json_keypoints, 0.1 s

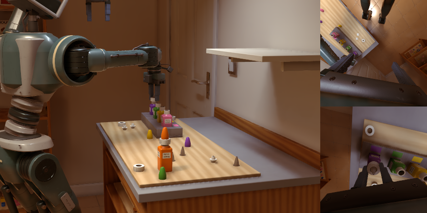R 600 -112 990, 1 0 -100, -18 -98 0, 32. L 412 60 1359, 0 0 -100, 0 100 0, 110. Base. Camera -931 -1433 1320, 75 63 -18, 64 -77 0
{"right": {"points": [599.5, -111.8, 1110.2, 604.9, -85.8, 990.2, 595.5, -137.3, 990.1]}, "left": {"points": [411.7, 59.8, 1479.3, 411.8, 124.7, 1359.3, 411.7, -5.3, 1359.3]}, "base": [0.0, 0.0, 0.000]}

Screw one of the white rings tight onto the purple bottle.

{"right": {"points": [599.2, -113.2, 1108.2, 612.6, -93.1, 988.3, 586.3, -131.5, 988.0]}, "left": {"points": [411.8, 59.9, 1479.1, 411.9, 124.8, 1359.1, 411.8, -5.2, 1359.2]}, "base": [-0.3, 0.1, 0.000]}
